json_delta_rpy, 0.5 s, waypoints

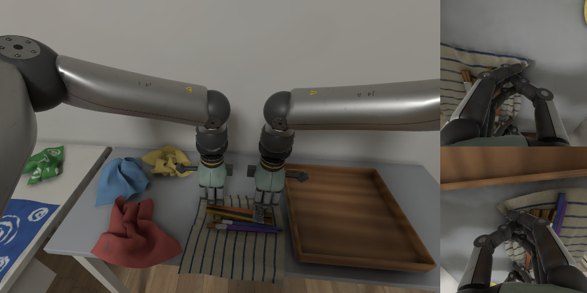R 520 -87 20, -4 0 -100, -100 1 4, 0, tips 0 -3 143, 23 -3 144, 0 9 149, -23 -4 144. L 523 63 19, -1 1 -100, 100 -1 -1, 0, tips 0 3 144, 23 5 143, 0 -9 148, -23 4 143. Base. Camera 139 7 550, 75 7 -65, 9 -100 0

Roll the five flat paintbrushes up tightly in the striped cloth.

{"right": {"position": {"x": -3.8, "y": -0.8, "z": 11.2}, "rotation": {"roll": -0.3, "pitch": -0.7, "yaw": 0.5}, "thumb": {"thumb_x": 0.0, "thumb_y": 9.4, "thumb_z": -4.1}, "index": {"index_x": 0.0, "index_y": 0.5, "index_z": -0.3}, "middle": {"middle_x": 0.0, "middle_y": -12.5, "middle_z": -5.0}, "ring": {"ring_x": 0.0, "ring_y": -1.0, "ring_z": 0.0}}, "left": {"position": {"x": -8.8, "y": 0.2, "z": 10.7}, "rotation": {"roll": 0.1, "pitch": -0.4, "yaw": 0.0}, "thumb": {"thumb_x": 0.0, "thumb_y": -9.9, "thumb_z": -5.1}, "index": {"index_x": 0.0, "index_y": -0.4, "index_z": 0.5}, "middle": {"middle_x": 0.0, "middle_y": 12.1, "middle_z": -4.8}, "ring": {"ring_x": 0.0, "ring_y": 0.6, "ring_z": -0.5}}, "base": {"forward": -0.1, "left": 0.0, "turn_left": 0.0}}
